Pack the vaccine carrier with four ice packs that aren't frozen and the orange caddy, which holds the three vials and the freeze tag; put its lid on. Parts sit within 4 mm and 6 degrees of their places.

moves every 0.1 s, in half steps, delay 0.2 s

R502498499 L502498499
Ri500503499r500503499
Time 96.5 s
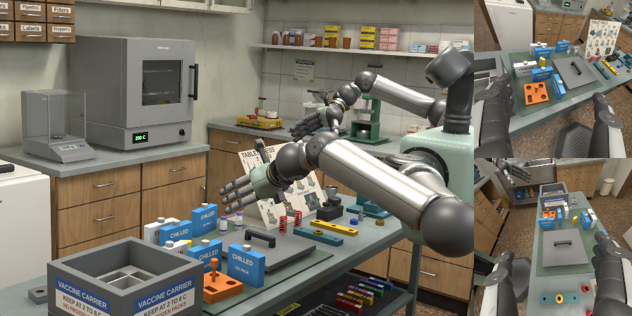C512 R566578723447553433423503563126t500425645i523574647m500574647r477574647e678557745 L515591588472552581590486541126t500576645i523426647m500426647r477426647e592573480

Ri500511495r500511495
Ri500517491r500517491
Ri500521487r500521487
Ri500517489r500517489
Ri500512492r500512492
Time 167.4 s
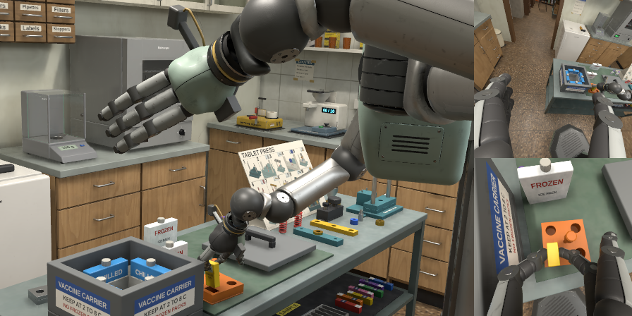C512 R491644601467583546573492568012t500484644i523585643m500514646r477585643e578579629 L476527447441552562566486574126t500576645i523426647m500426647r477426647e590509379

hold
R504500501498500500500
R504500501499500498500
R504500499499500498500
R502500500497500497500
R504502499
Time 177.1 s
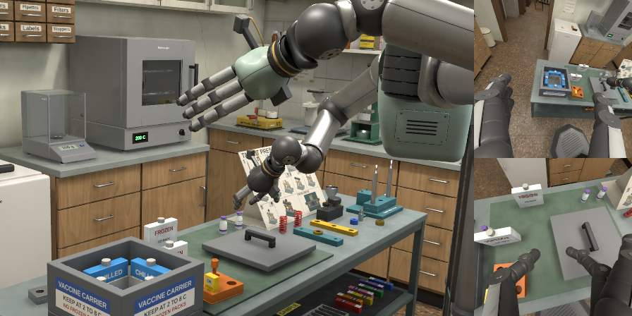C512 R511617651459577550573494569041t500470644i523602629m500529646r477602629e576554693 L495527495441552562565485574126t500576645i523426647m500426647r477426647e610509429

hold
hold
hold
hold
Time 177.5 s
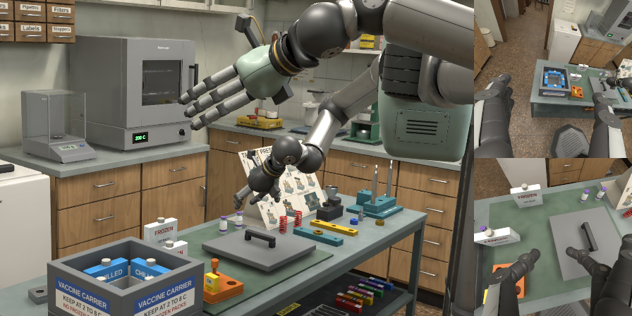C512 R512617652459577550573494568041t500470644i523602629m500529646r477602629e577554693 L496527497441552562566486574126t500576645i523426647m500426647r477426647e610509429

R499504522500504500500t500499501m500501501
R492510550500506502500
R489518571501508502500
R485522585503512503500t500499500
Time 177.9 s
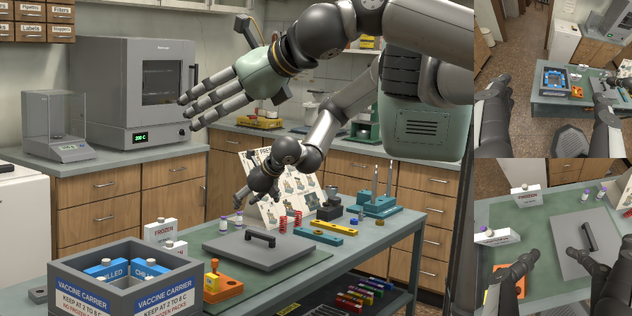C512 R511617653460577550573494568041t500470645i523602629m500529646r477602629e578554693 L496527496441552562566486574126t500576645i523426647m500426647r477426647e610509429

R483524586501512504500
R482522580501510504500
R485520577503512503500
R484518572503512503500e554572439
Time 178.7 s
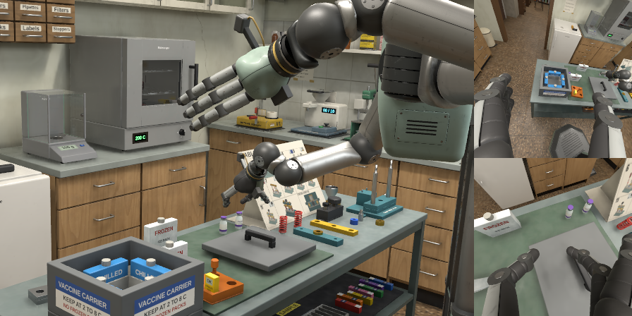C512 R504626686467575557583495555044t500468645i523602629m500530647r477602629e601579678 L496527496441552562566486574126t500576645i523426647m500426647r477426647e610509429

R481528596503512503500
R480528590503514503500
R480530592503514505500
R481534586503512505500e460500488
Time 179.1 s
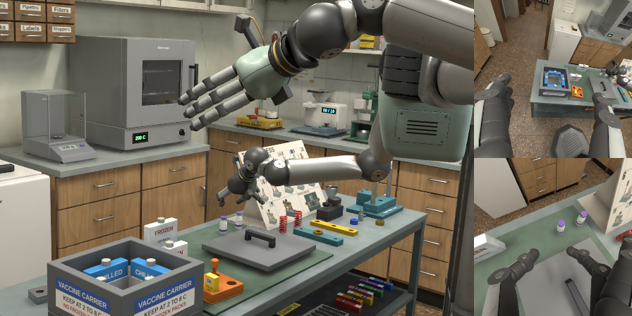C512 R500633706471573562588495547044t500468645i523602629m500530647r477602629e603588665 L496527497441552562566486574126t500576645i523426647m500426647r477426647e610509429

R482538580503510503500e454492495
R484536558501508502500e458492496
R488534534
R494522517501502502500
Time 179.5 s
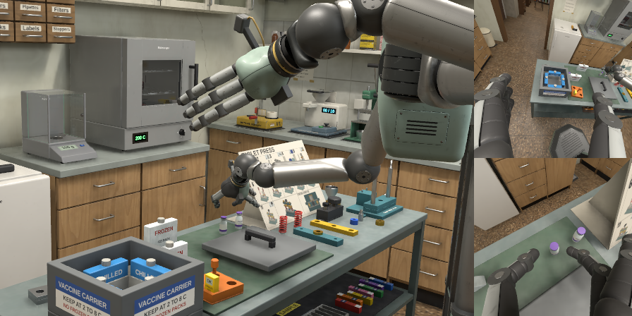C512 R496641725476571566592496538044t500468645i523602629m500530647r477602629e593588662 L496527497441552562566486574126t500576645i523426647m500426647r477426647e610509429

hold
hold
hold
hold
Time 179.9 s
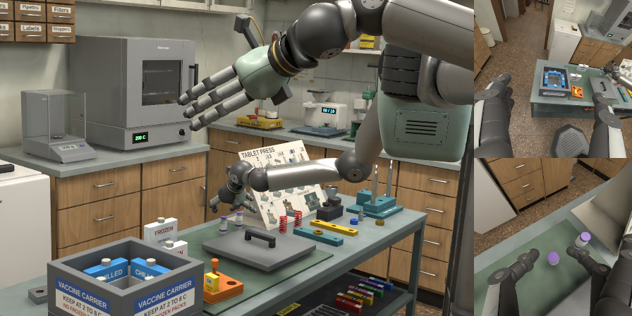C512 R495646730477571567593496536044t500468645i523602629m500530647r477602629e589587661 L496527497441552562566486574126t500576645i523426647m500426647r477426647e610509429

hold
hold
R501514496500500502500t500501500m500498500
R503528495t500505500m500495500
R505530495t500508500m500491500
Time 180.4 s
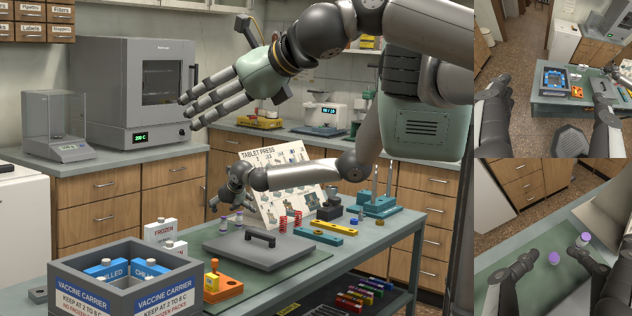C512 R494646730477571567593497536044t500468645i523602629m500530647r477602629e589587661 L496527497441552562566486574126t500576645i523426647m500426647r477426647e610509429

R503522497t500511500m500489500
R503518497t500512500m500488500
R502512500t500511500m500494500
R502506500t500505500m500494500
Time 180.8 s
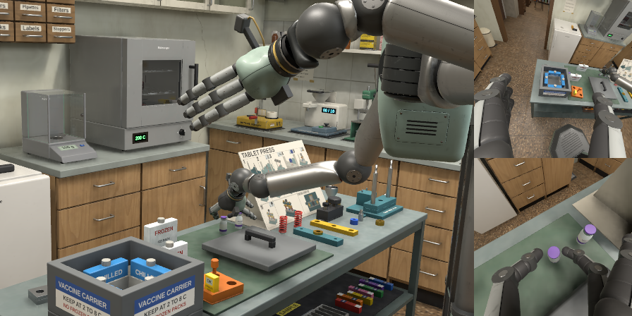C512 R495652729476571567593497536027t500476645i523602629m500521647r477602629e588588659 L496527497441552562566486574126t500576645i523426647m500426647r477426647e610509429

Rt500501499m500496498
Rt500503498i500498502m500489496r500498502
Rt500507497i500494505m500485494r500494505
R501496502t500509496m500485494
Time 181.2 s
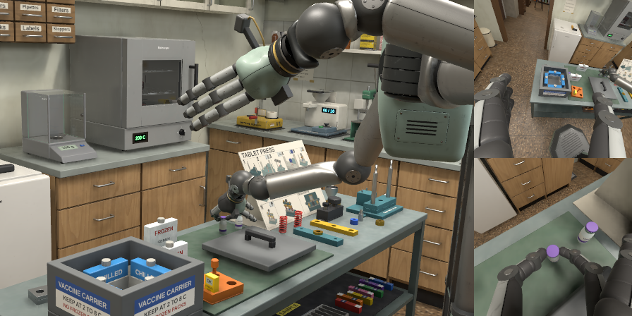C512 R495653729476571567593497536017t500481645i523602629m500516647r477602629e587588658 L496527496441552562566486574126t500576645i523426647m500426647r477426647e610509429

R502474500t500510496i500494505r500494505
R502450492500498500500i500494505r500494505
R499446463500490500500t500509497i500493505r500493505e534504510
R496456431500484500500i500493505r500493505e540506504
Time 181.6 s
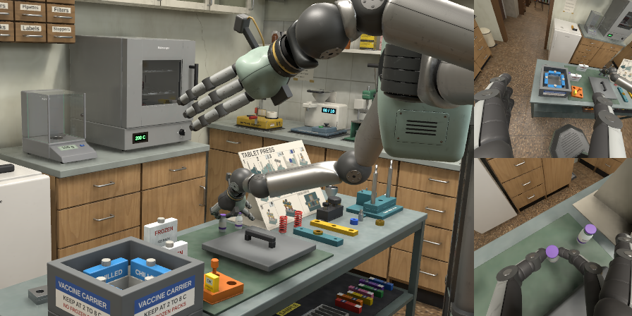C512 R495650729476571567593497536015t500482644i523596634m500514646r477596634e588588659 L496527497441552562566486574126t500576645i523426647m500426647r477426647e610509429

R495474412500480500500e537510493
R491492403500478500500i500494503r500494503e532512487
R490500399500476500500e528510486
R490500399498476500500i500496502r500496502e524508487
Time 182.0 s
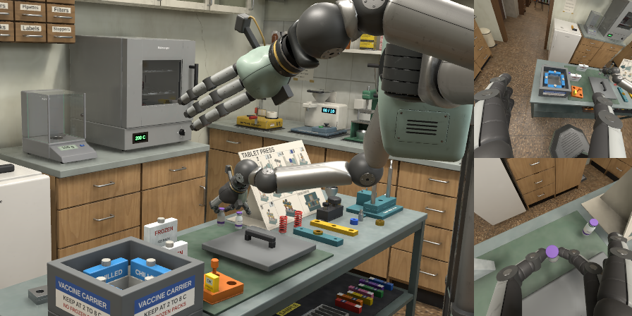C512 R493642713468571563588497548015t500482644i523589640m500514646r477589640e596590659 L496527497441552562566486574126t500576645i523426647m500426647r477426647e610509429

R491500403498478500500i500494503r500494503e519506488
R491500401500476500500e515506489
R490498399500476502500e511506488
R491500401500478502500i500496502r500496502e507506487
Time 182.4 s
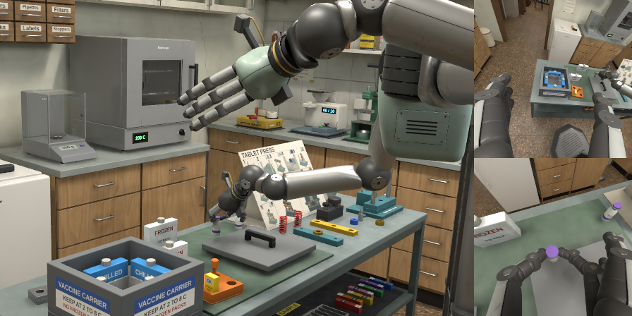C512 R491642690458571556578497563015t500482644i523583643m500514646r477583643e602592657 L496527496441552562566486574126t500576645i523426647m500426647r477426647e610509429

R491500401500476500500e503506486
R490498399500476500500e499504485
R489498401498476500500e497504485
R491498401498476500500e496506483
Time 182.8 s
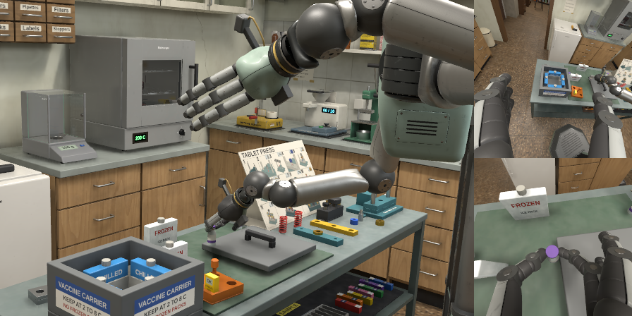C512 R488642667448571548565497576015t500482644i523578645m500514646r477578645e604593654 L496527496441552562566486574126t500576645i523426647m500426647r477426647e610509429

R492498399500476500500e493506480
R491500401500476500500e489506479
R491500403500476500500e489506477
R491498401498476500500e488506474
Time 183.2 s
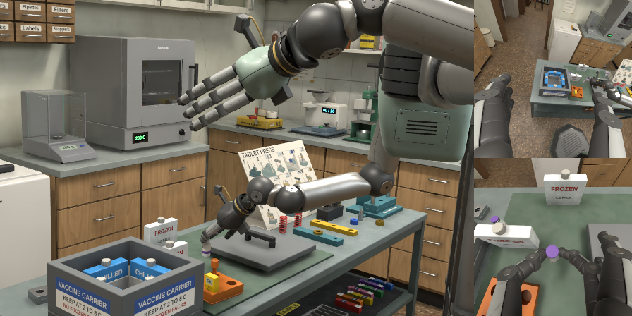C512 R486642644440571537550497586015t500482644i523578645m500514646r477578645e602594650 L496527496441552562566486574126t500576645i523426647m500426647r477426647e610509429

R491498403498478500500e486504474
R493500412500478500500e485504476
R495498429500482502500e489502479
R498498448500488502500e492502484
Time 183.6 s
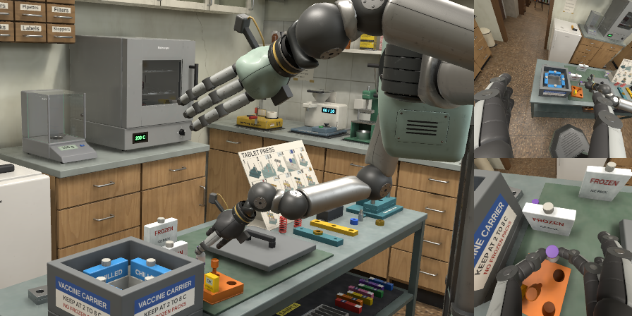C512 R483642622435571526535497594015t500482644i523578645m500514646r477578645e599595645 L496527496441552562566486574126t500576645i523426647m500426647r477426647e610509429

R500498473500494500500
hold
hold
hold
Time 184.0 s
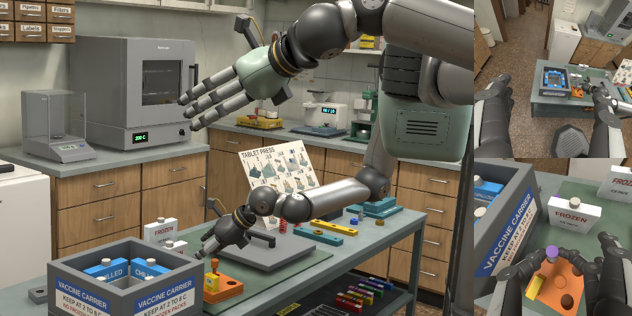C512 R482642613433571521527497596015t500482644i523578645m500514646r477578645e597596641 L496527496441552562566486574126t500576645i523426647m500426647r477426647e610509429

hold
R502500500
R500504498498500500500
R501508496
R500508498
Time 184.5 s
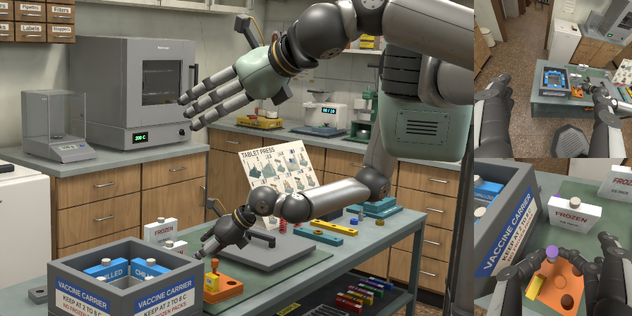C512 R482642613433571521527497596015t500482644i523578645m500514646r477578645e597596641 L496527496441552562566486574126t500576645i523426647m500426647r477426647e610509429

R502510500
R504510501
R504508501498500500500
R501508502
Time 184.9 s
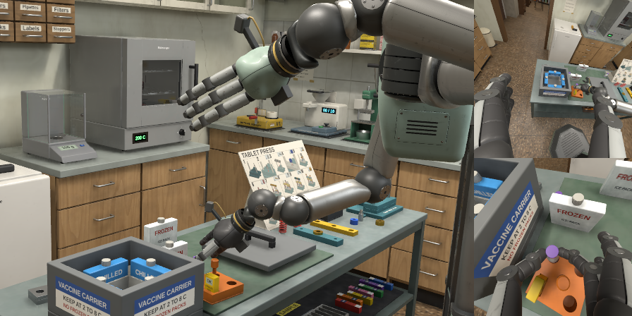C512 R482645612433572520527498596015t500482644i523578645m500514646r477578645e598596640 L496527496441552562566486574126t500576645i523426647m500426647r477426647e610509429

R501508502
R502508500
R502508500
R502510500
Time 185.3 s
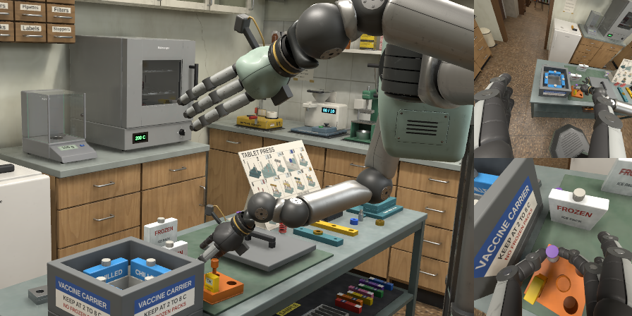C512 R482647612434572520527499596015t500482644i523578645m500514646r477578645e598596639 L496527496441552562566486574126t500576645i523426647m500426647r477426647e610509429

R502510500
R501508502
R501508502
R502508500
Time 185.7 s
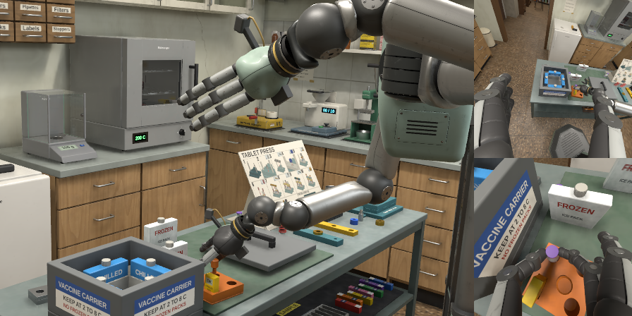C512 R482649612434572520527498596015t500482644i523578645m500514646r477578645e598596639 L496527496441552562566486574126t500576645i523426647m500426647r477426647e610509429

R504508501
R504508501
R501506502
R501502502
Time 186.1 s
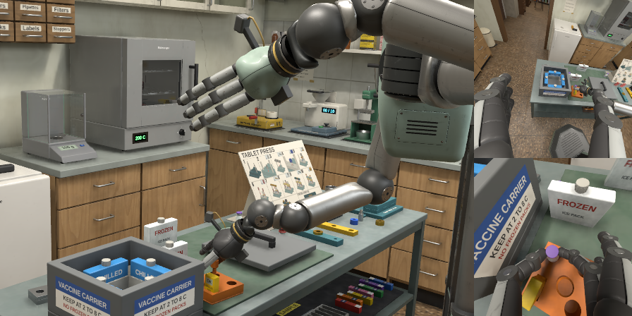C512 R482651612434572520527499596015t500482644i523578645m500514646r477578645e599596638 L496527496441552562566486574126t500576645i523426647m500426647r477426647e610509429

hold
hold
hold
hold
hold
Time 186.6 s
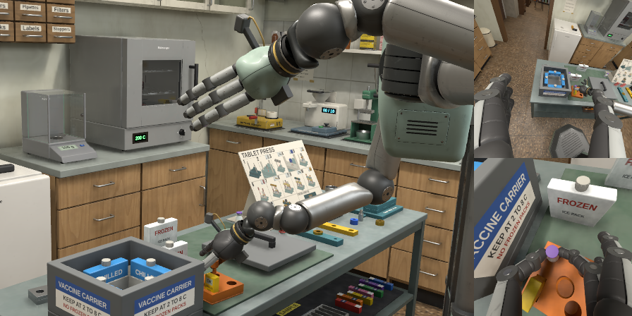C512 R482652612433572520527499596015t500482644i523578645m500514646r477578645e599596638 L496527496441552562566486574126t500576645i523426647m500426647r477426647e610509429

R503500503
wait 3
Rt500505499m500493498
R502498500t500500501m500499500
Rt500499500m500501500
hold
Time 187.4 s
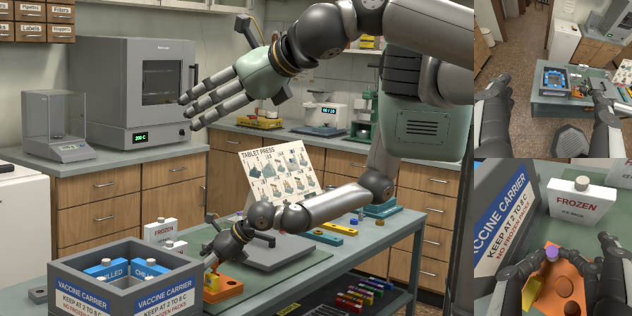C512 R482652612433572520527499596015t500481645i523578645m500515647r477578645e599596638 L496527496441552562566486574126t500576645i523426647m500426647r477426647e610509429

Rt500499499m500501499
hold
Rt500495500i500502499m500505500r500502499
R501496502t500490500i500513493m500510500r500513493
R501478502t500488500i500514492m500513500r500514492e493498511
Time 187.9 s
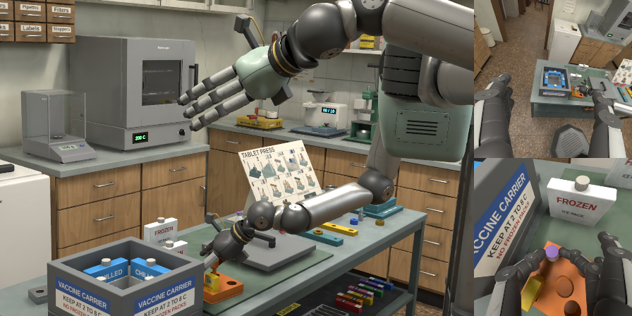C512 R482652612434572520527499596019t500479644i523578645m500517646r477578645e599596638 L496527496441552562566486574126t500576645i523426647m500426647r477426647e610509429

R501458504t500491500i500514492m500510500r500514492
R504438517500504500500t500496500i500513491r500513491
R510430535500512500500i500511492r500511492
R515450565500522500500e489492530
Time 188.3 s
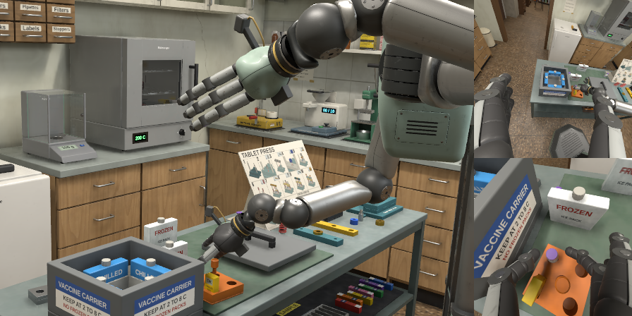C512 R482646613434572520527499596042t500469645i523593637m500529646r477593637e598596640 L496527496441552562566486574126t500576645i523426647m500426647r477426647e610509429

R519480589500528500500i500504496r500504496e495492530
R520496602502532500500i500503497r500503497e500494525
R521500606502534500500i500504497r500504497e499494522
R520500604502534500500i500503498r500503498e497494520
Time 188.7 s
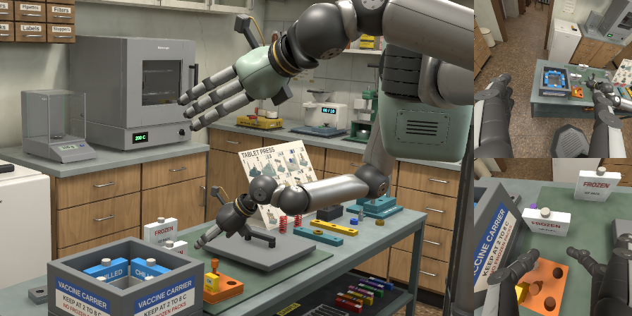C512 R485637629438572531544498590043t500469645i523600632m500530646r477600632e598595646 L496527496441552562566486574126t500576645i523426647m500426647r477426647e610509429

R520500604500534500500i500503497r500503497e498494518
R521502606500534500500e495494519
R522502604502534500500e493492519
R522502602502532500500i500503497r500503497e490492516
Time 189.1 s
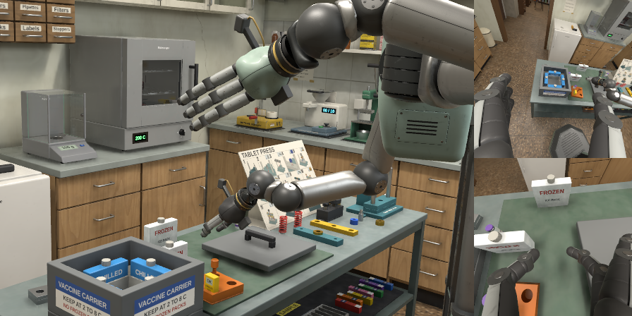C512 R490638652448572546565498576043t500469645i523601631m500530646r477601631e598593650 L496527496441552562566486574126t500576645i523426647m500426647r477426647e610509429

R521500606500534500500e490492516
R522502604500534500500e486492515
R520500602502532500500e482492514
R521500606502534500500e480492514
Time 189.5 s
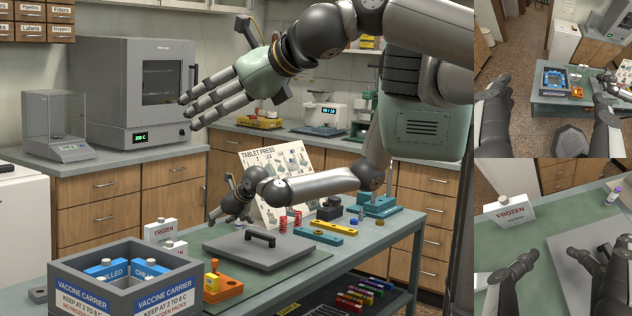C512 R494638672460572557580498560043t500469645i523600632m500530646r477600632e597592654 L496527496441552562566486574126t500576645i523426647m500426647r477426647e610509429

R522502604500532500500e476490513
R520500604500532500500e474490512
R522500604500534500500e469488511
R522500604500534500500e465486510
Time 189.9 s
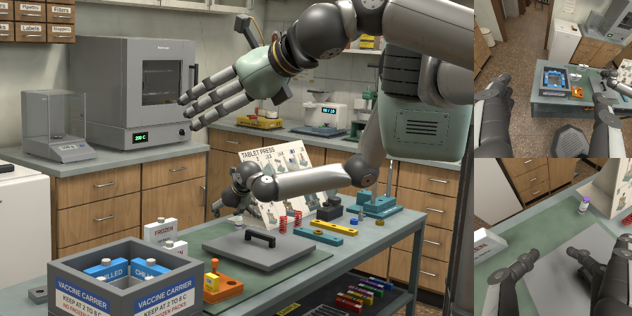C512 R498639698477571567594497535043t500469645i523600631m500530646r477600631e593590657 L496527496441552562566486574126t500576645i523426647m500426647r477426647e610509429

R520500604500532500500e458482510
R520500604502532500500e454478511
R520502604502532500500e447474514
R520506602500532500500
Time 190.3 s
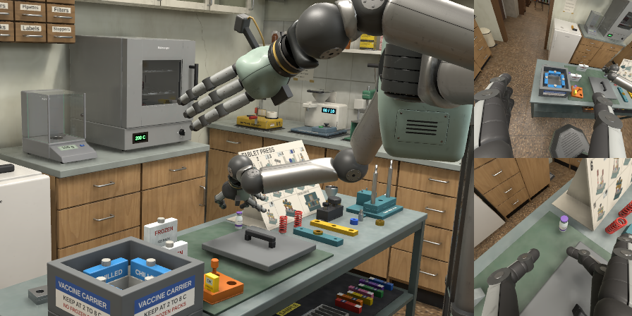C512 R503639722495571570599497510043t500469645i523600631m500530646r477600631e586587660 L496527496441552562566486574126t500576645i523426647m500426647r477426647e610509429

R519510591500528500500
R513524563500520500500
R507534531500510500500
R506524510
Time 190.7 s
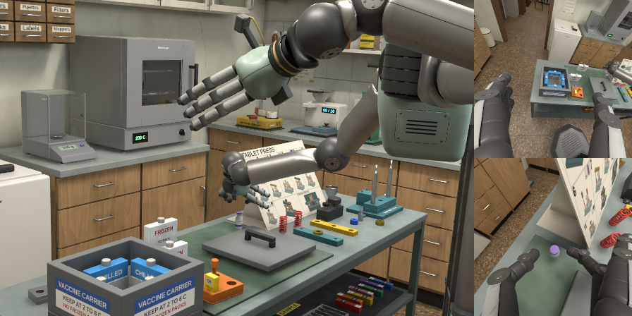C512 R507641743511571570599497487043t500469645i523600631m500530646r477600631e573580662 L496527497441552562566486574126t500576645i523426647m500426647r477426647e610509429

hold
hold
R502498500
hold
